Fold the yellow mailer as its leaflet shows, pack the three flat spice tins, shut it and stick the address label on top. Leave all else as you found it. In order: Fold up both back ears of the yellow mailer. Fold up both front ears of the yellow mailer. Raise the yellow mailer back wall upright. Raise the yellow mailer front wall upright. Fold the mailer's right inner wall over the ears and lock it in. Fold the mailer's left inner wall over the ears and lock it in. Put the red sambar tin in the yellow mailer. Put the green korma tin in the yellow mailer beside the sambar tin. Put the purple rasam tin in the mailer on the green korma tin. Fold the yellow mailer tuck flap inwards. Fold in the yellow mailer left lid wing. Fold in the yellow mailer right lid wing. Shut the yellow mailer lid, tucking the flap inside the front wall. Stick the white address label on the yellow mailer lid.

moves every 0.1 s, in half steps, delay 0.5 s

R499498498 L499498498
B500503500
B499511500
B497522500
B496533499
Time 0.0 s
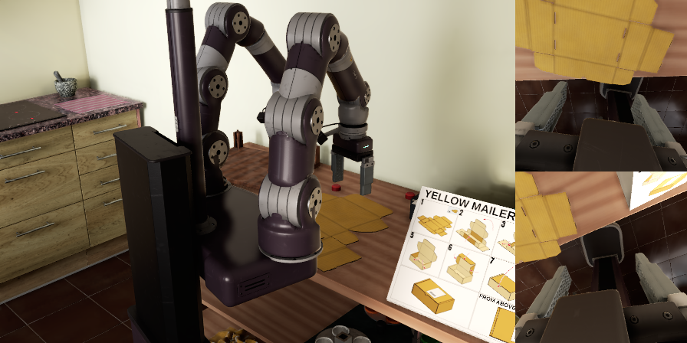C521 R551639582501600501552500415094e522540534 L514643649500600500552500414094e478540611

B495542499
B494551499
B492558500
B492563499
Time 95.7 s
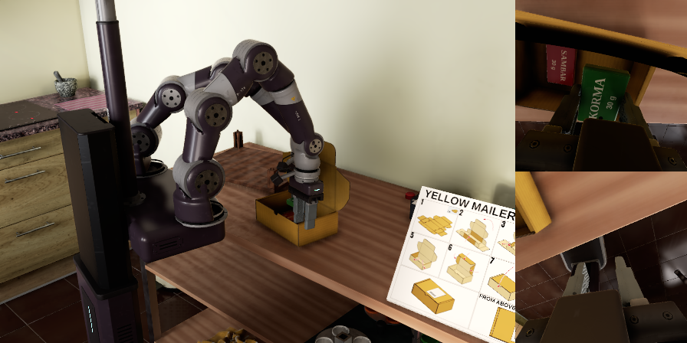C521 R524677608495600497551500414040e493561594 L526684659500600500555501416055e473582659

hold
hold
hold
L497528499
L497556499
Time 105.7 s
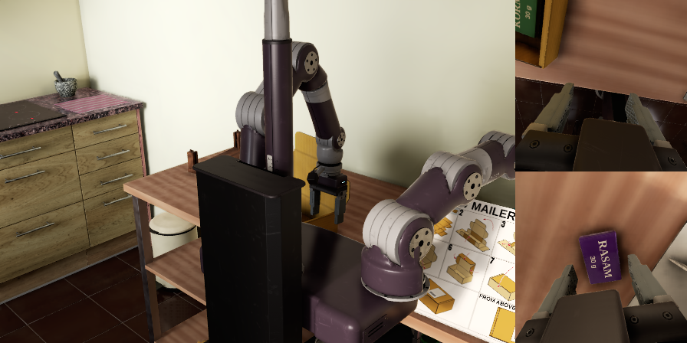C521 R674702566508600498485500401074e621607535 L540677617496600496569500427076e517562590

hold
R499496498500500500494
hold
R497498499500500500494
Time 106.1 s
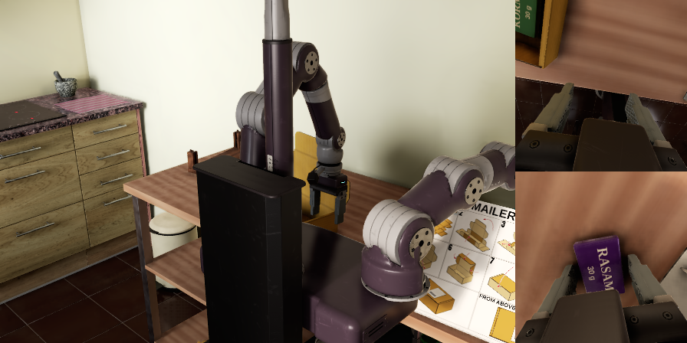C521 R675708566509600498485500401074e622610536 L540677617496600496569500427076e517562590

hold
R497498499500500500494
hold
R499498498500500500494
hold
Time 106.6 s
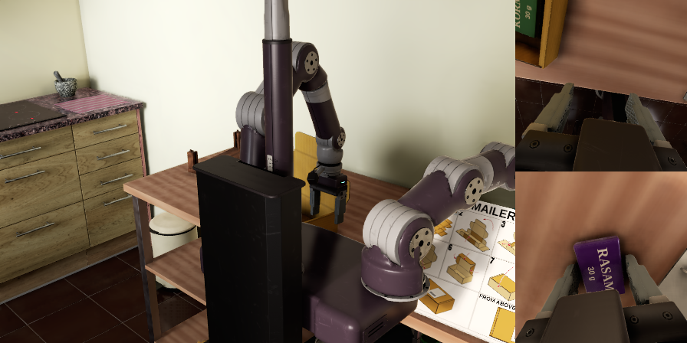C521 R675708566509600498485500401063e622610536 L540677617496600496569500427076e517562590

R499498498500500500494
hold
R497484499500500500494
R497460499
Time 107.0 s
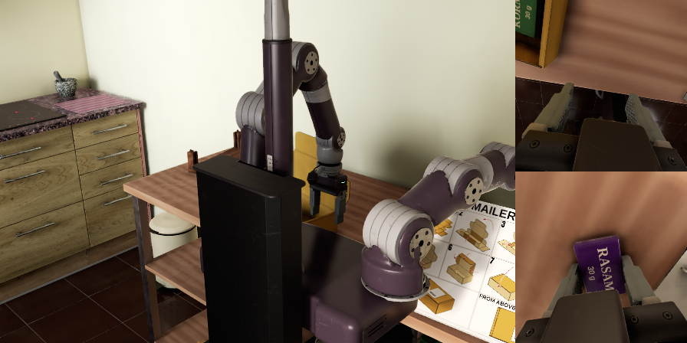C521 R674708566509600498485500401055e622610536 L540677617496600496569500427076e517562590

R508436498500500496500
R526422493499502489500
R546416489498502483500
R558416485496500480500
R550434487495500482500
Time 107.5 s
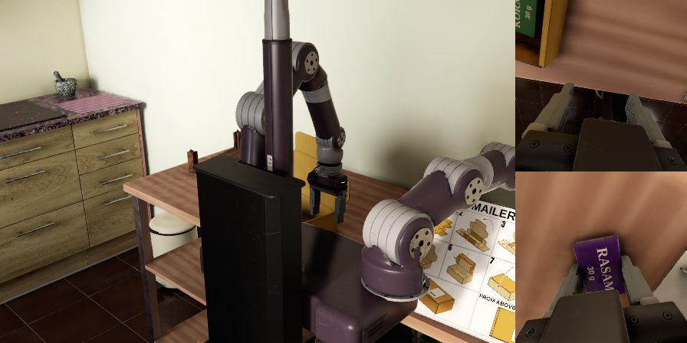C521 R675706566509600498485500401055e622608535 L541677617496600496569500427076e517562590

R526464493
hold
hold
hold
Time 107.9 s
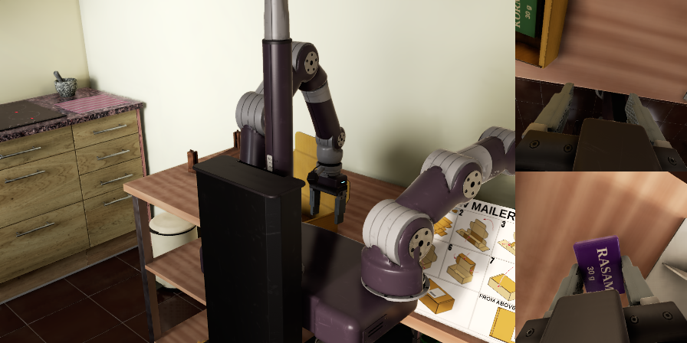C521 R680692564515599498484500401055e620600534 L540677617496600496569500427076e517562590

hold
hold
R498500501
hold
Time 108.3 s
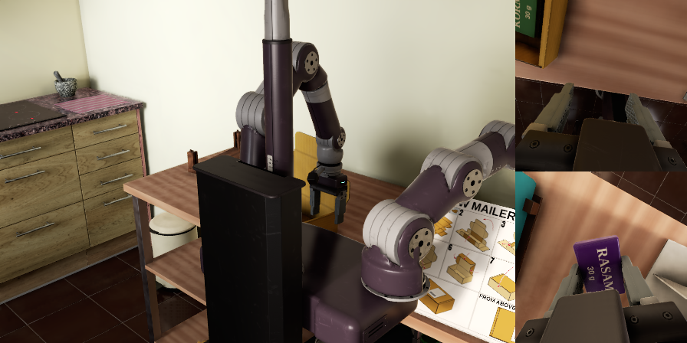C521 R687684563523597496484499401055e620597532 L540677617496600496569500427076e517562590

hold
R497496499501500497500
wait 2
B500506500
B500516500
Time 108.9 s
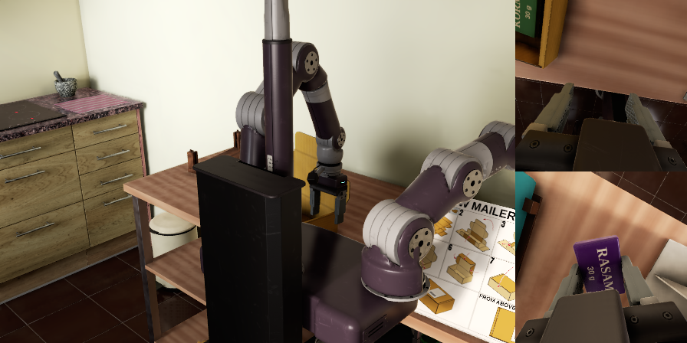C521 R687684563523597495484499401055e620598533 L540677617496600496569500427076e517562590

B499528500
B499539500
B499549500
B499556500
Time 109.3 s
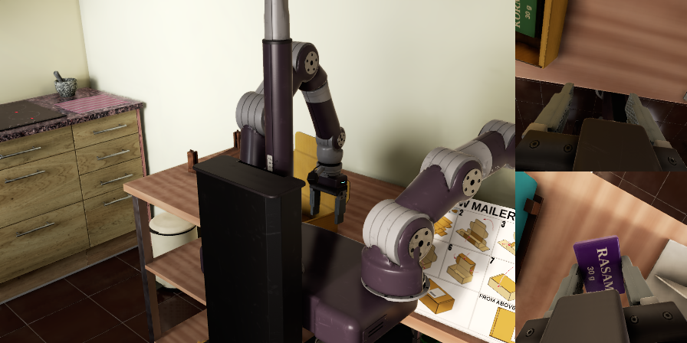C521 R686684563524597496484500401055e620597533 L540677617496600496569500427076e517562590

B499562501
B499566501
B499568500
B499568500
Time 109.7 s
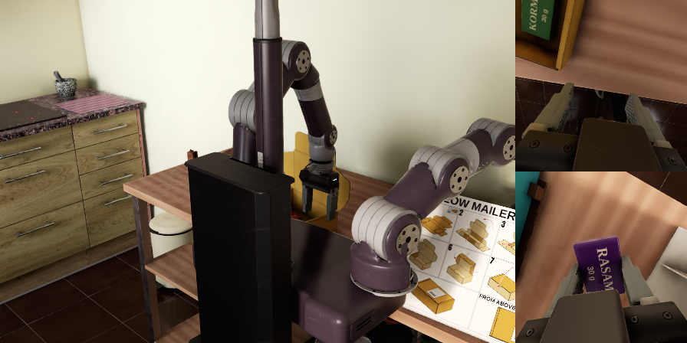C521 R680684570524597496484500401055e612597540 L534677624496600496569500427076e510562598

B499566500
B499562501
B499555500
B499547500
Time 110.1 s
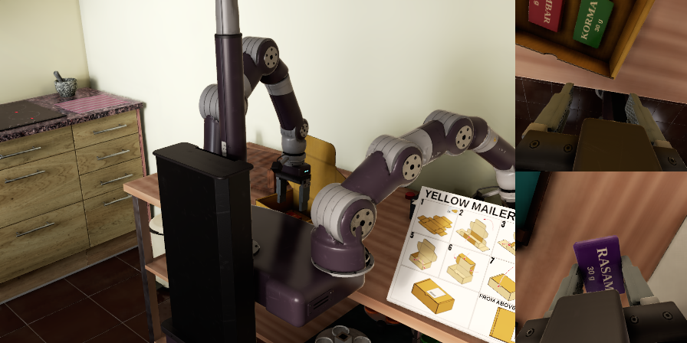C521 R662684589524597496484500401055e595597558 L515677642496600496569500428076e492562616

R502500495 B500538500
R502500495501500502500 B500527501
B500515500
B499508498
